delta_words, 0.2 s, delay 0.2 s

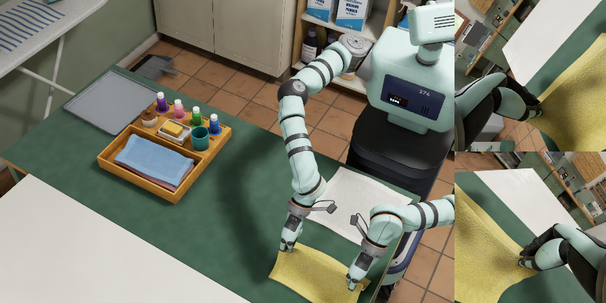R 154 1250 764, 0 100 0, -57 0 -82, 0, tips 13 31 106, 19 42 106, 4 42 105. L 310 1251 656, 0 100 0, 57 0 82, 1, tips 13 -29 106, 18 -42 105, 5 -43 105. Base. Camera 1333, -1 74 67, 100 2 0

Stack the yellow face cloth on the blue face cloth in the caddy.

R up 49 away 1 tipaway 0t503530486i496482491m500492495 L right 1 up 49 away 1 close 1t503470487i498518492m499507496 B500500500
